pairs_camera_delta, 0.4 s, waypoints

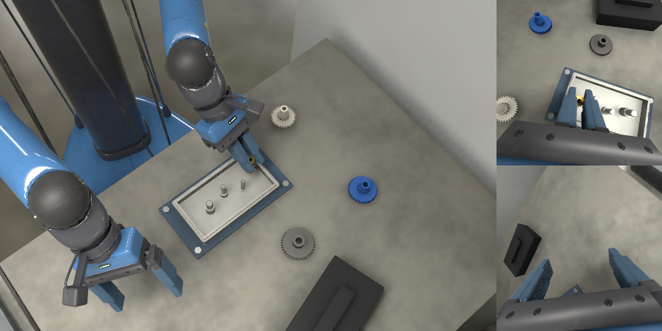R -158 197 851, 39 69 62, -92 29 26, 94. L 5 -8 997, 43 69 58, -67 68 -30, 14. Base. Camera 981, 0 -41 -91

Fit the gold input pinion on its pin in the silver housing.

R: position x=+0 y=+0 z=+0 | L: position x=+0 y=+5 z=+9 rotation rx=-0.2 ry=+0.0 rz=+0.0 grip=-14 | base forward=+0 left=+0 turn_left=+0.0
